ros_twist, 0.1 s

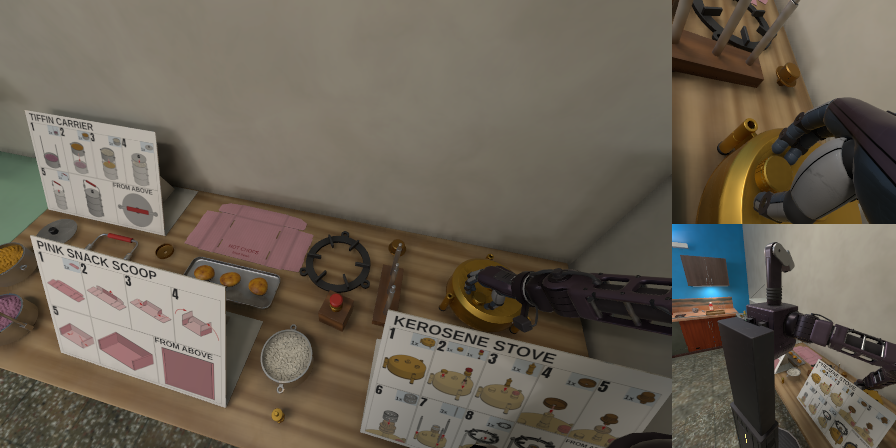R 406 -356 102, 0 0 -100, 88 47 0, 34, tips 13 16 105, 20 63 105, 5 63 105, -9 35 49, -19 34 45. Base. Camera 126 -10 756, 62 -5 -78, -8 -100 0

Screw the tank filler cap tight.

twist: {linear: {x: -0.003, y: 0.001, z: 0.001}, angular: {x: 0.00, y: -0.02, z: 2.06}}
gripper: {position: 0.035}
thumb: {thumb_x: 0.000, thumb_y: 0.000, thumb_z: 0.000}
index: {index_x: 0.000, index_y: 0.000, index_z: 0.000}
middle: {middle_x: 0.000, middle_y: 0.000, middle_z: 0.000}
ring: {ring_x: 0.000, ring_y: 0.000, ring_z: 0.000}
little: {little_x: 0.000, little_y: 0.000, little_z: 0.000}
cmd_vel: {linear: {x: 0.000, y: 0.000}, angular: {z: 0.00}}
